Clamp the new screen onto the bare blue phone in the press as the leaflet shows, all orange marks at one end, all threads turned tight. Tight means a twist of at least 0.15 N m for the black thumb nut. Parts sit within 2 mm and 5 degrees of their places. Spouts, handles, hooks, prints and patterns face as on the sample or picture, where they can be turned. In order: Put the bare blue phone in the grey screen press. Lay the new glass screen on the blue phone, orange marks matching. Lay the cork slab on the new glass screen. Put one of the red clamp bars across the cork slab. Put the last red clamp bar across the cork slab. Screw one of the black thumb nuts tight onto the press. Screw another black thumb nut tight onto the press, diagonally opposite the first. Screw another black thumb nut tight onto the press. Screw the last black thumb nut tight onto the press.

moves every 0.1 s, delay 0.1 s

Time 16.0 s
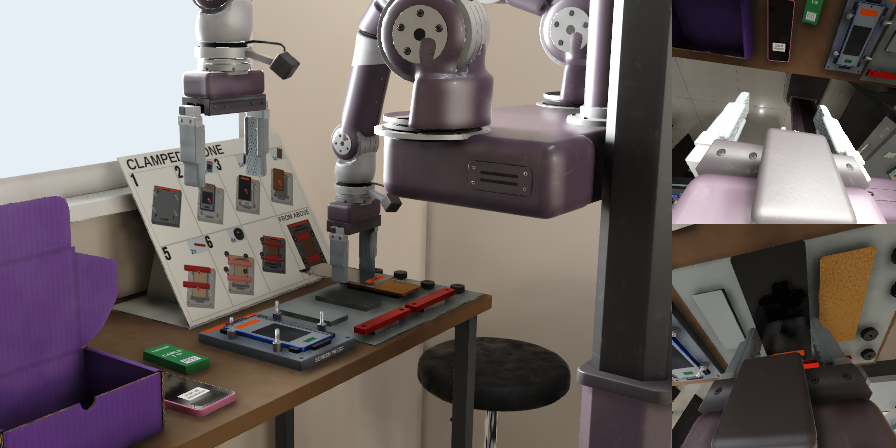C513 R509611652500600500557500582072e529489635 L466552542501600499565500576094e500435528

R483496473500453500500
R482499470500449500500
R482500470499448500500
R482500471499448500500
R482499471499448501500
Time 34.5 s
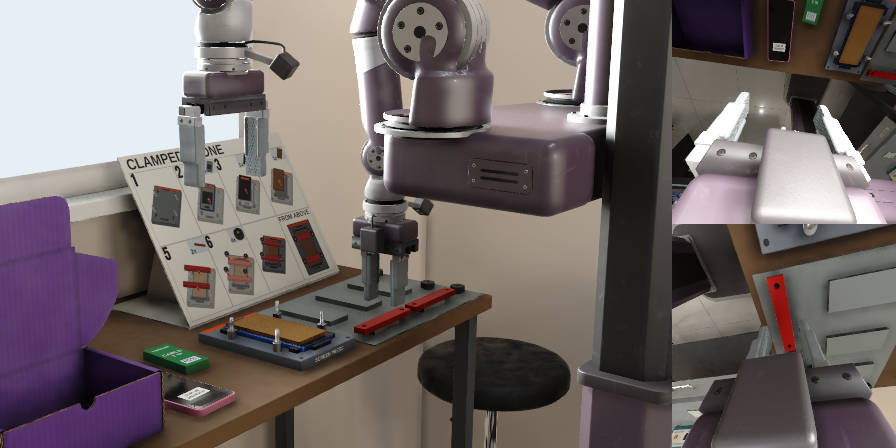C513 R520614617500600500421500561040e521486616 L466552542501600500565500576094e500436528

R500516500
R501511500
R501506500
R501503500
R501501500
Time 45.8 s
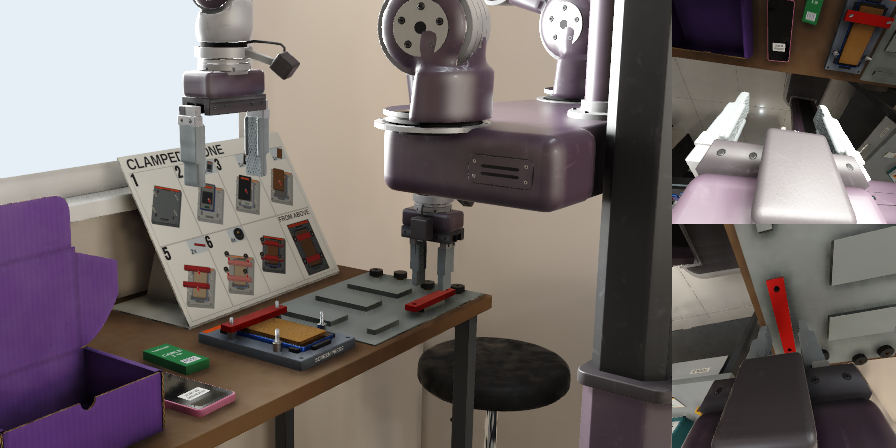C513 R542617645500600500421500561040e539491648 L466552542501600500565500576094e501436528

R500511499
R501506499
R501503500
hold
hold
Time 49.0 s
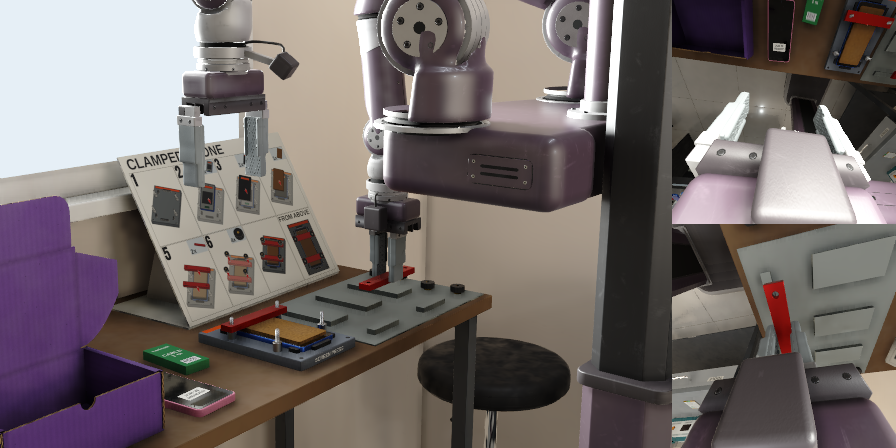C513 R516606621500600501421500561021e520479618 L466552542501600499565500576094e501436528

R483500482
R488500488
R488500489
R488499489
R489499489
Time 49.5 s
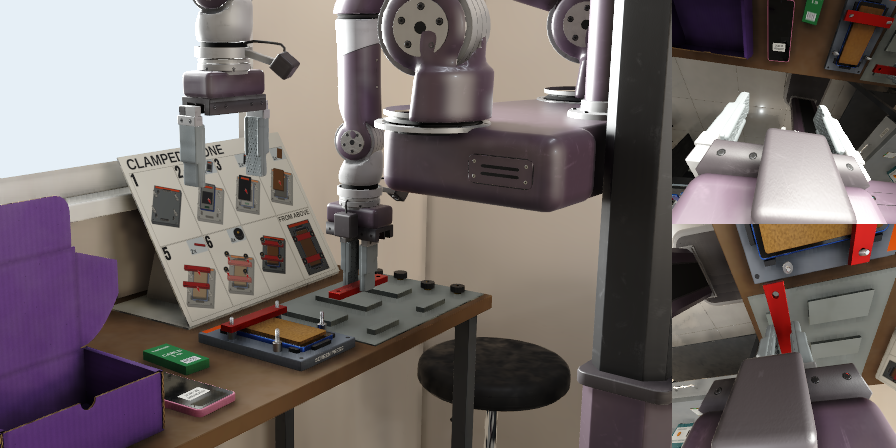C513 R508606613500600500421500561021e516480610 L466552542501600499565500576094e501436528

R489499488
R485499484
R474499474
R466501466
R469504468
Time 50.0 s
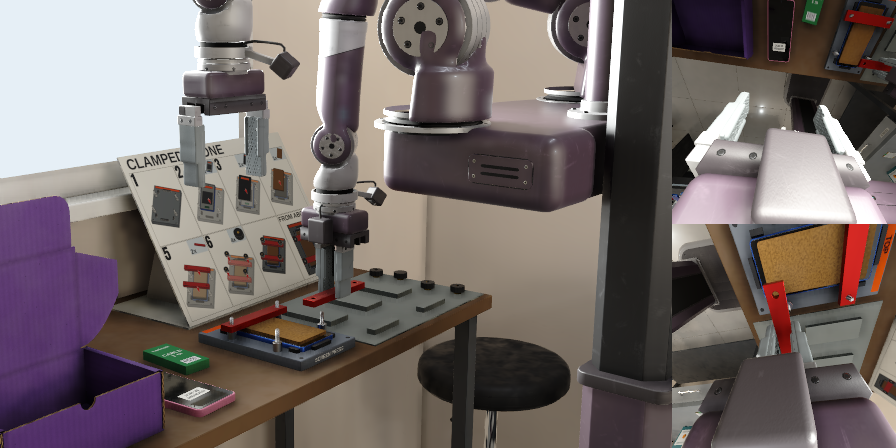C513 R495607602500600501421500561021e512482598 L466552542501600499565500576094e501436528

R476506474
R484506483
R492506491
R497503496
R499501498
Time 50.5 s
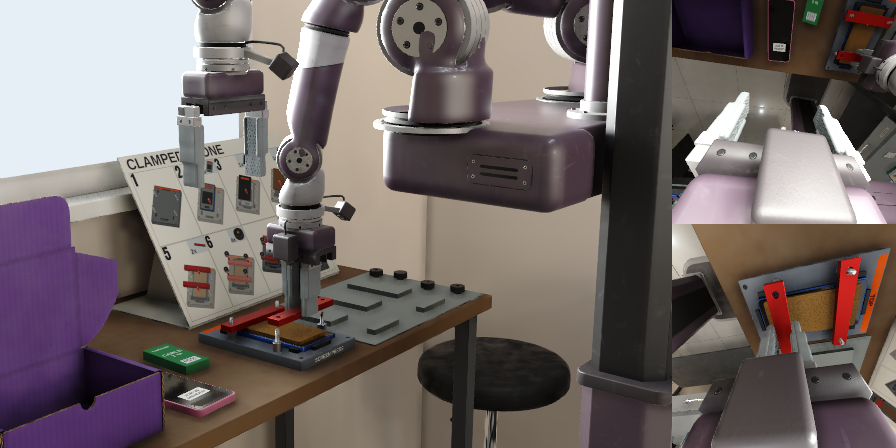C513 R487610594500600501421500561021e510487592 L466552542501600500565500576094e501436528

hold
hold
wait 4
R502499501
hold
hold
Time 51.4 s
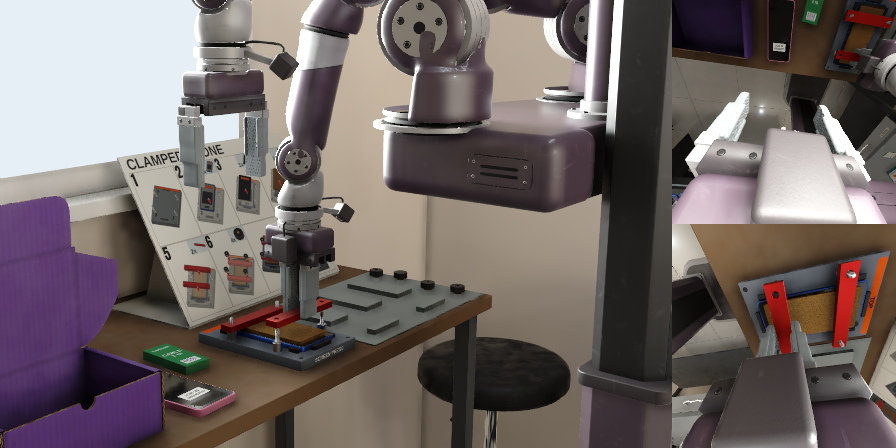C513 R486610593500600500421500561021e510488591 L466552542501600500565500576094e501436528

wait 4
R501501499
R501503499
R501504500
R501504500
R501504500
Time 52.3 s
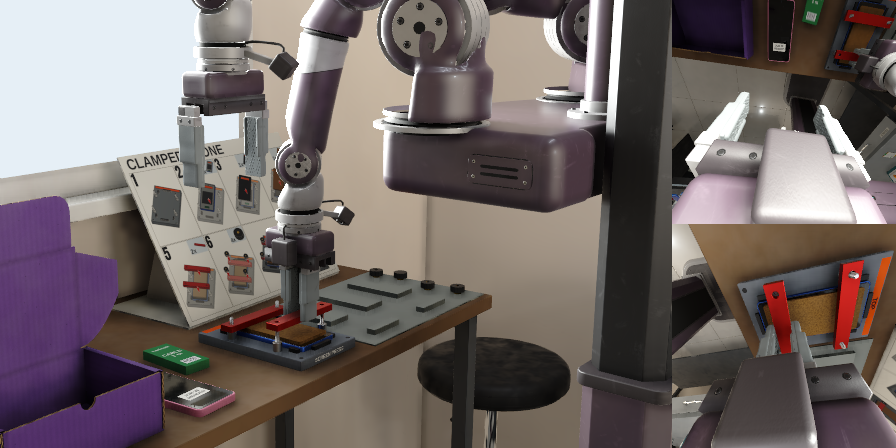C513 R486612593500600500421500561021e510490591 L466552542501600500565500576094e501436528

R502504500
R502504500
R501504500
R501504500
R501504500
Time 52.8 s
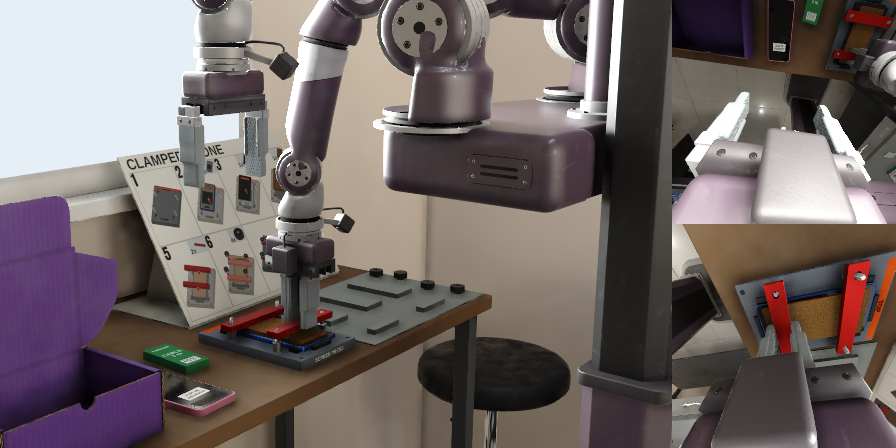C513 R486615593500600500421500561021e509492591 L466552542501600500565500576094e501436528

R501504500
R501503500
hold
hold
R502500500500500500511
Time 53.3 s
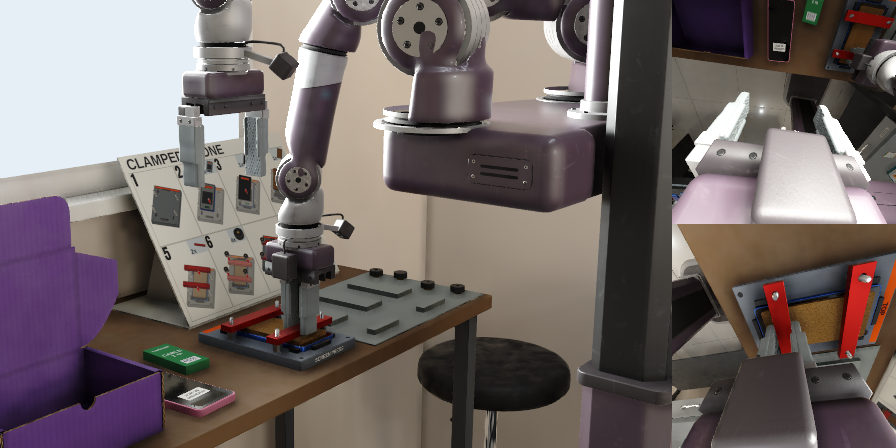C513 R486617593500600500421500561021e509494591 L466552542501600500565500576094e501436528

hold
hold
hold
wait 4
R501494500
R501489500
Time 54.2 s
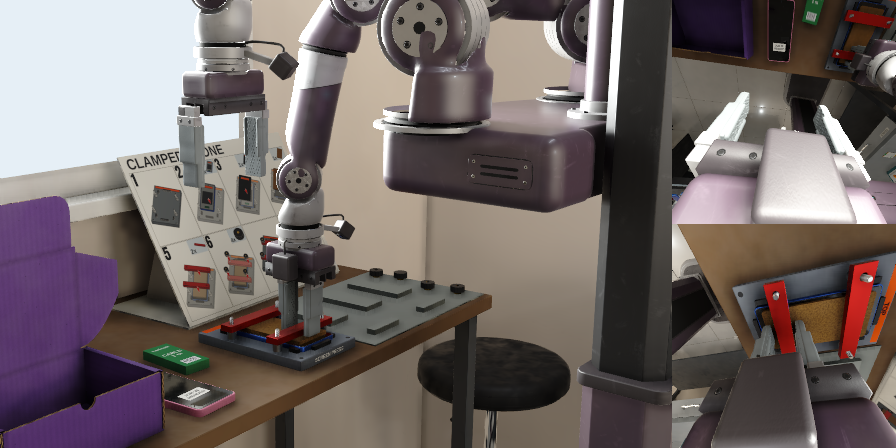C513 R487617593500600500421500561032e509494591 L466552542501600500565500576094e501436528

R501484500
R501483501
R502488502
R505495504500499500511
R515498515500497500500
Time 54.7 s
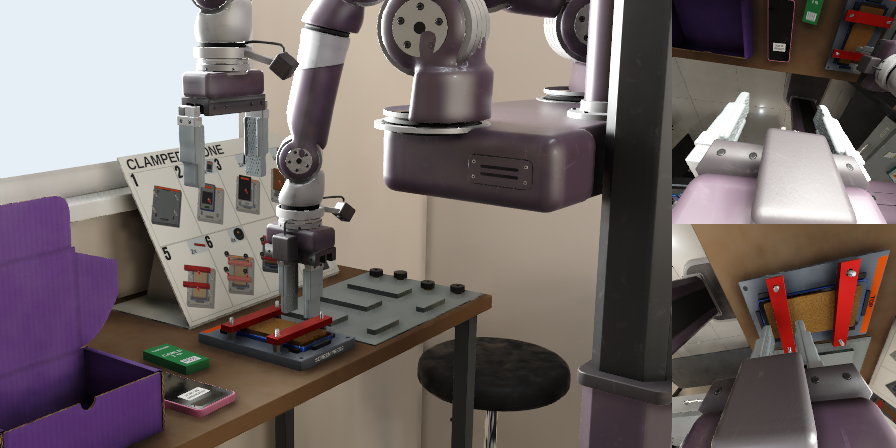C513 R487610594500600500421500561032e510487591 L466552542501600500565500576094e501436528

R525499528500495500500
R536499541500492500500
R546499550500490500500
R549499553500490500500e523496549 Le499500500
R548499553500490500500
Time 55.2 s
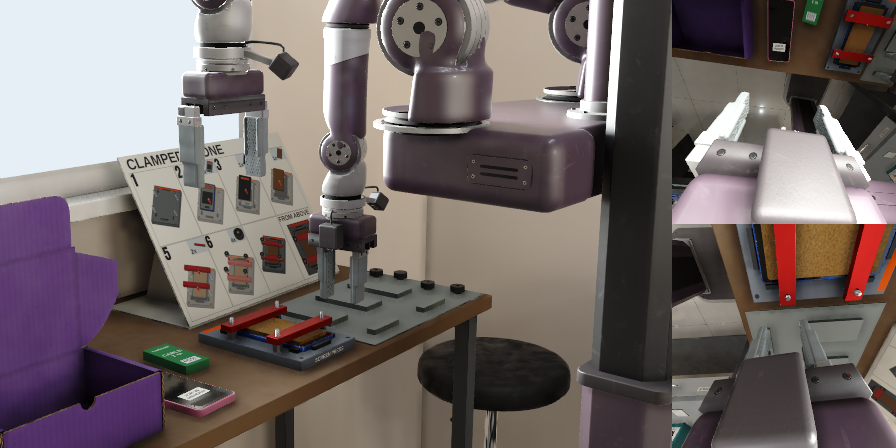C513 R505610613500600500413500550043e514484607 L466552542501600500565500576094e501436528

R548498554500489500500
R548498556501489499500
R548499556501489499500
R547499555501489500500
R544499553501490500500
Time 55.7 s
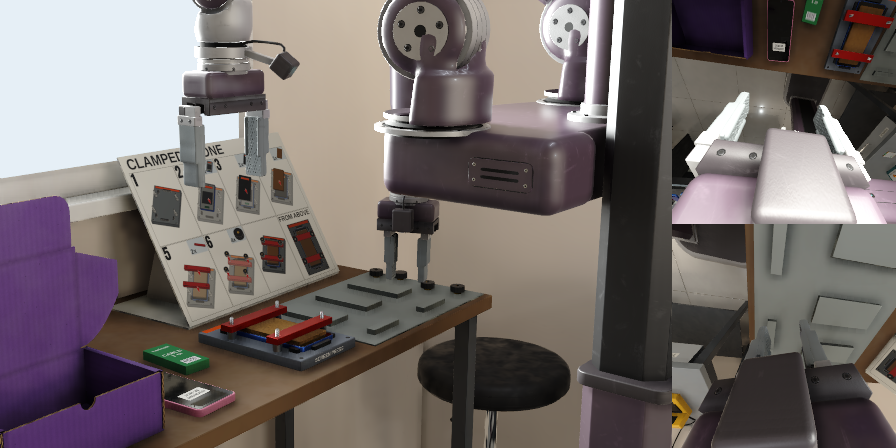C513 R536610645499600500404499529043e541483640 L466552542501600500565500576094e501436528

R541498550501491499500
R535499542501492499500
R528500534501494499500
R519503525501496499500
R512507517501497499500
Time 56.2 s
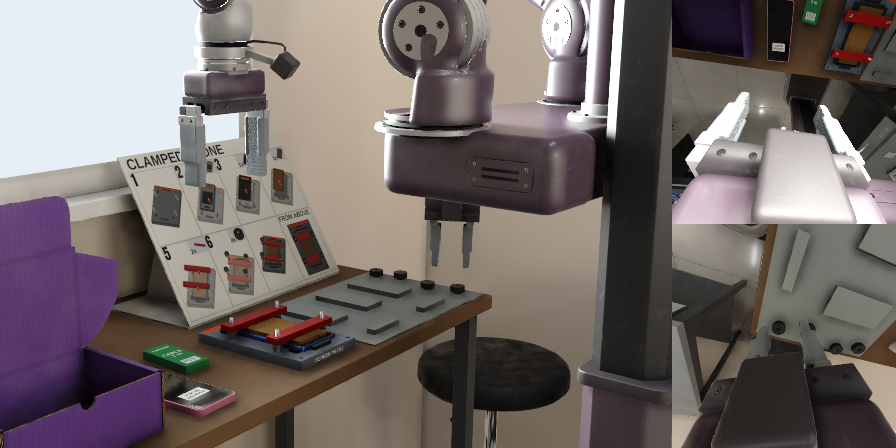C513 R554610664499600500401499516043e556484655 L466552543501600500565500576094e501436528

R506508510
R502507505
R500504501
R500501500
R500500500
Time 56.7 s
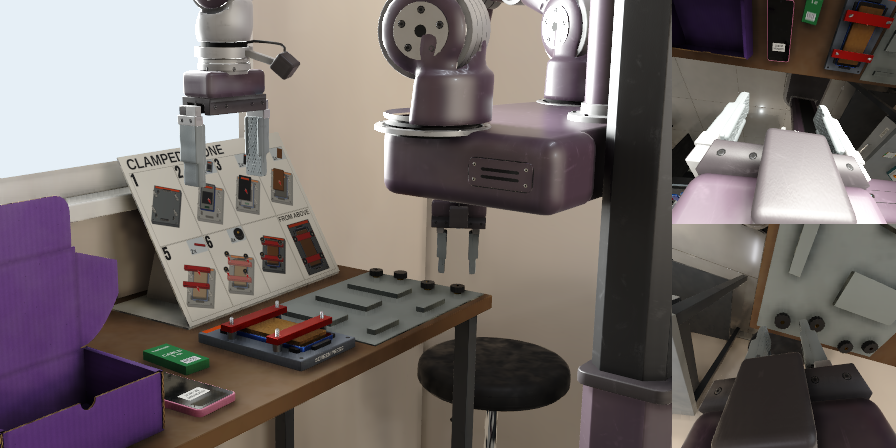C513 R556614667500600500401500514043e559488659 L466552543501600499565500576094e501436528

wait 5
R500499498
hold
hold
hold
R502502499
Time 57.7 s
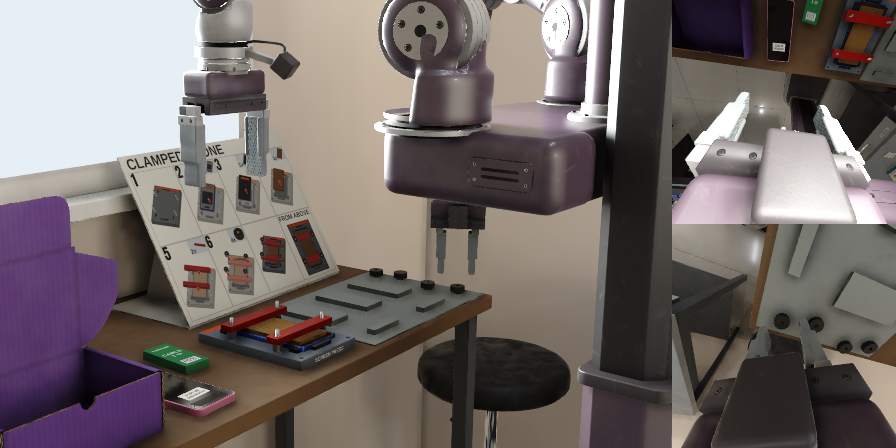C513 R556614667500600500401500515043e559488658 L466552542501600499565500576094e501436528

R502506498
R502512498
R502516498
R501513498
R500508499
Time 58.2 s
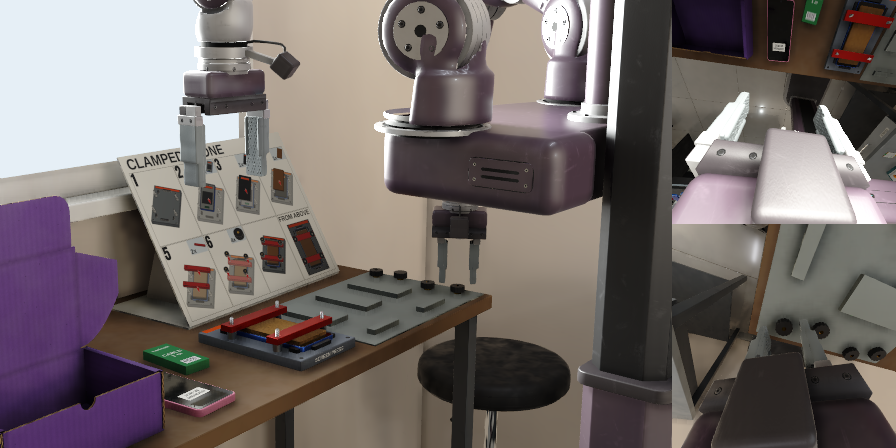C513 R557620667500600500401500514043e560494658 L466552542501600499565500576094e501436528

R500505500
R500503500
hold
hold
hold
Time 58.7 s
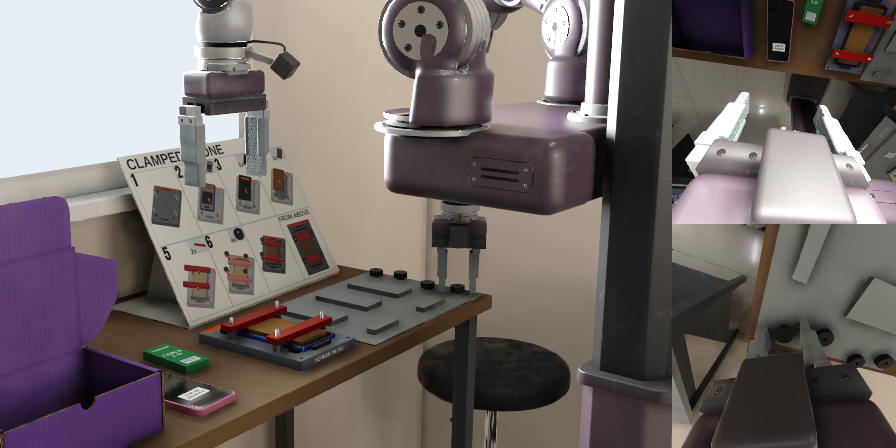C513 R557623667500600500401500515043e560497658 L466552542501600499565500576094e501436528

R501499499500500500474
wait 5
R500499499500500500490
hold
hold
R501500499
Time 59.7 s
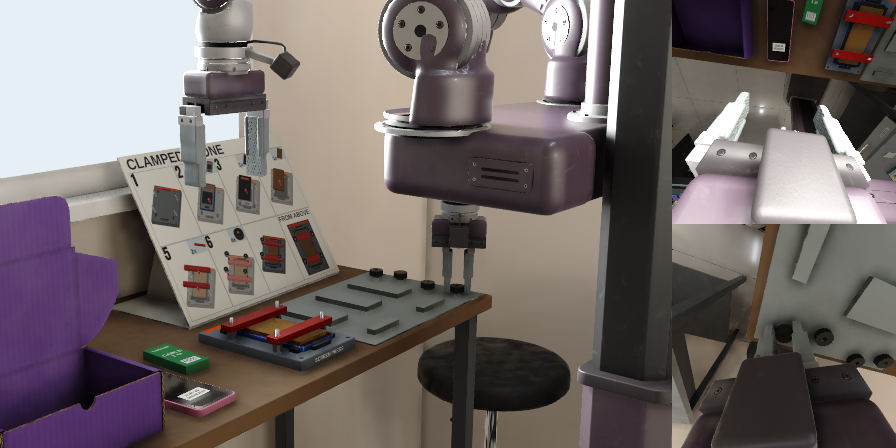C513 R557623667500600500401500515025e559497658 L466552542501600499565500576094e501436528

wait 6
R501495500
R501489500
R500479499
R499471498500499500500
R495467491500496500500
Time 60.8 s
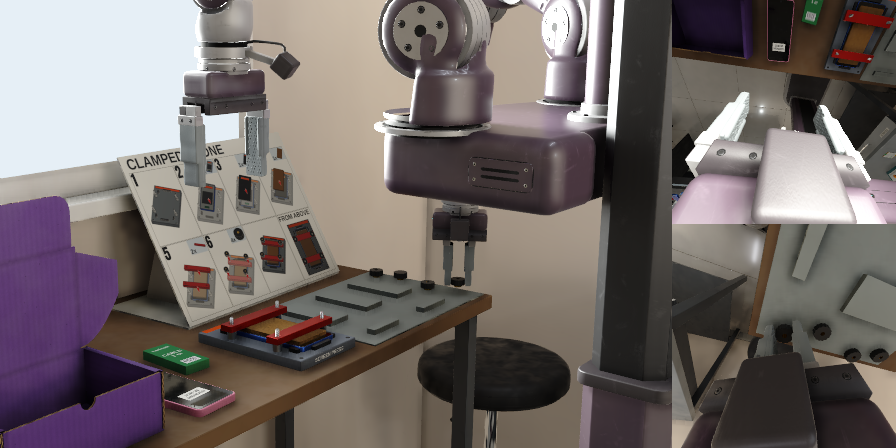C513 R557618667500600500401500515025e560492658 L466552543501600499565500576094e501436528

R488466484500492500500
R476470471500484500500
R464476458500476500500
R458485450499472500500
R456494447499471501500
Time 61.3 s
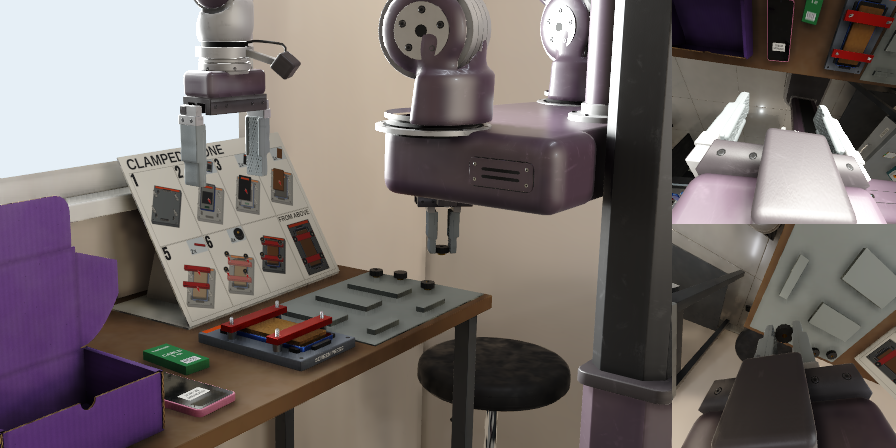C513 R546602656500600501400501491025e550476646 L466552543501600499565500576094e501436528

R454499446499470501500
R454500447499470501500
R458501451499472501500
R463501456499475501500
R470500464499479501500
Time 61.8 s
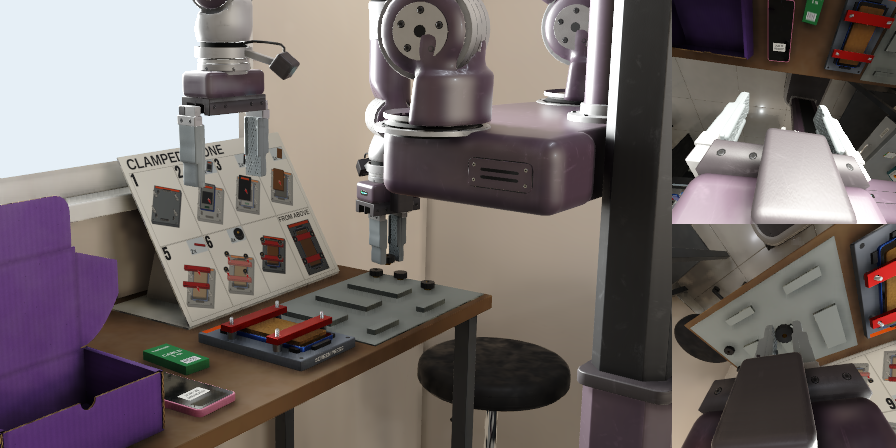C513 R520600629500600501420501440025e528474623 L466552542501600499565500576094e501436528

R479500474499486501500
R485501482499490500500
R488501485500490500500
R487500484499490500500
R486500483499491500500
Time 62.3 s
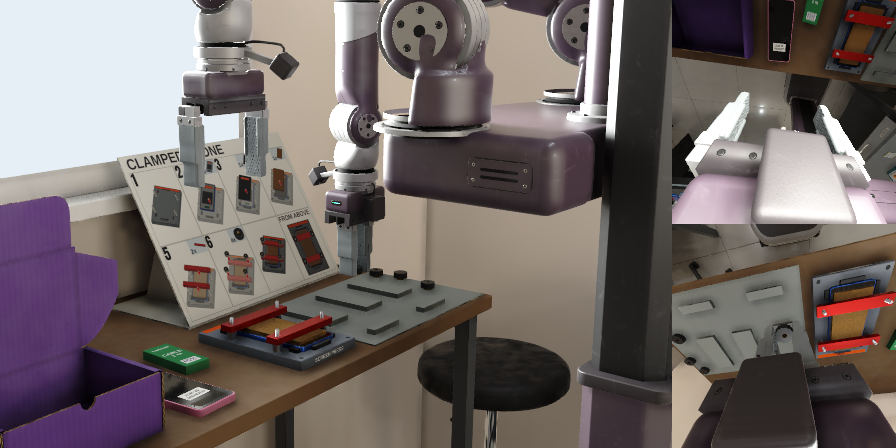C513 R507601616500600502440501420025e517474611 L466552542501600499565500576094e501436528

R481503481499489500500e496506483 Le504504499
R477506478499487500500e497512479
R482504476498487500500e499509480 Le507504498
R488503481498490500500
R494504492499495500500
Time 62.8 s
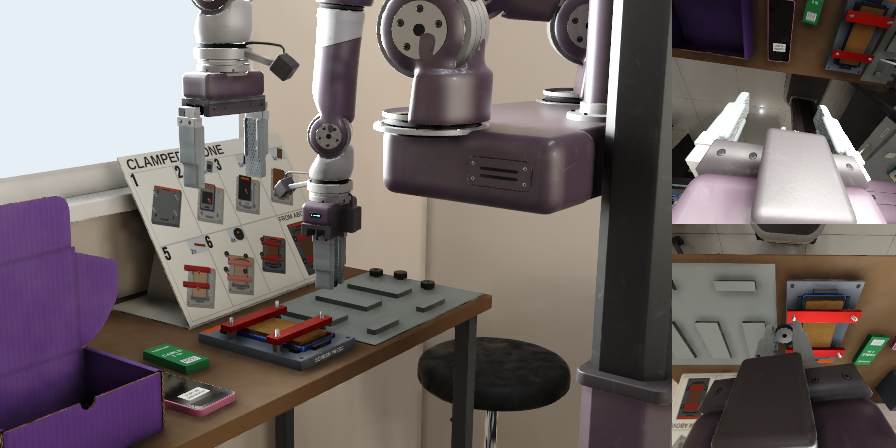C513 R497603605500600501457500410025e513478601 L466552542501600500565500576094e501436528

R498502498
hold
hold
hold
hold
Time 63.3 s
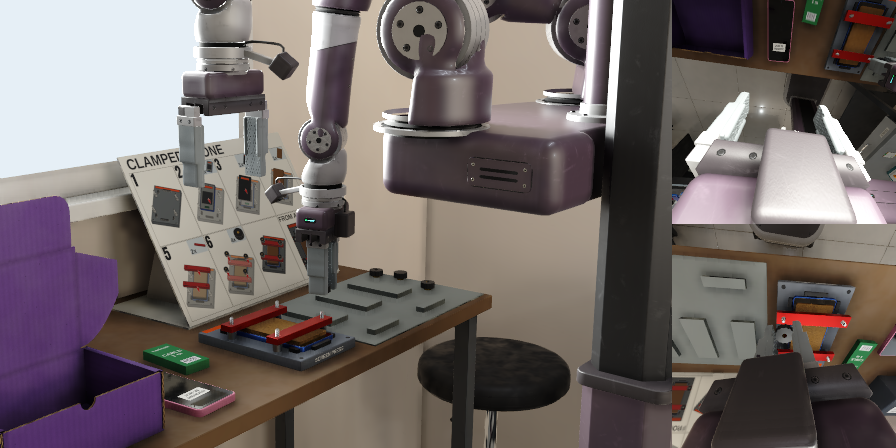C513 R495604603500600500461500408025e512479600 L466552542501600500565500576094e501436528

hold
hold
hold
R502499501
hold
hold
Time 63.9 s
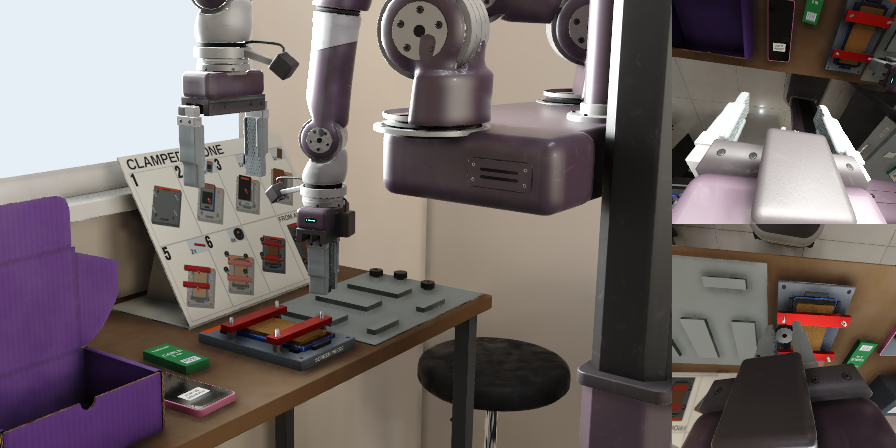C513 R495604603500600500461500408025e512479600 L466552542501600500565500576094e501436528

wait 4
R501502500
R500505500
R500509500
R501513500
R501512500
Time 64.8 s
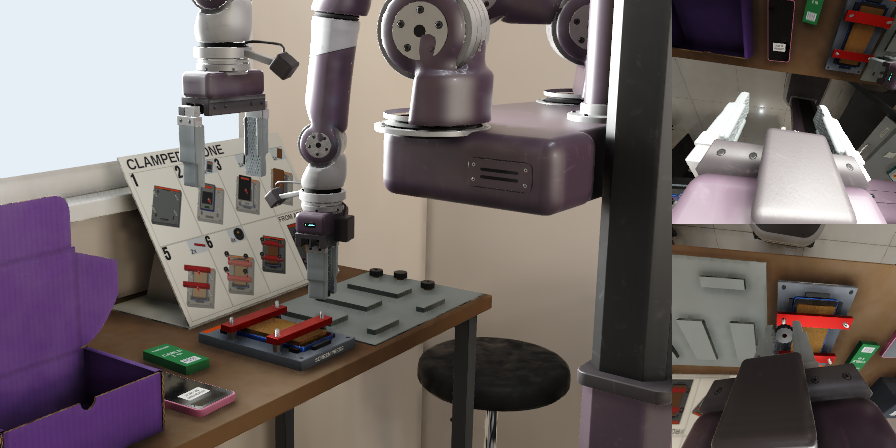C513 R495607603500600500461500408025e511482600 L466552542501600500565500576094e501436528

R501509500
R501506500
R501506500
R501504500
R501503500
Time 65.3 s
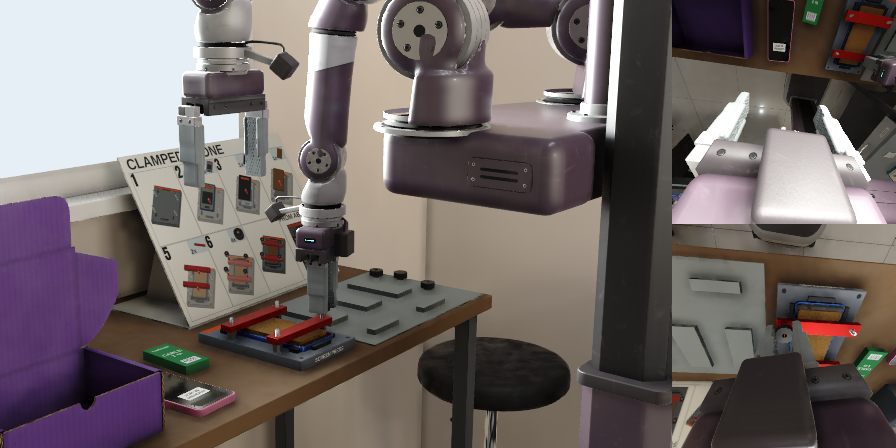C513 R495612603500600500461500408025e510487600 L466552542501600500565500576094e501436528

hold
hold
R501500500501510500500
R501501499500522500500
R501501499500537500500
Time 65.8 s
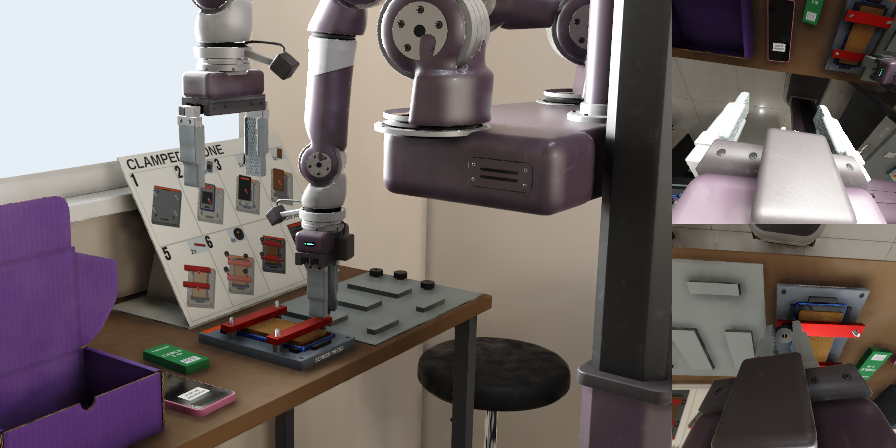C513 R495613604500600500455500411025e510488600 L466552542501600500565500576094e501436528

R500501499500551500500
R500501499500557500500
R500501499500558500500
R500501500500557500500
R500501500500558500500
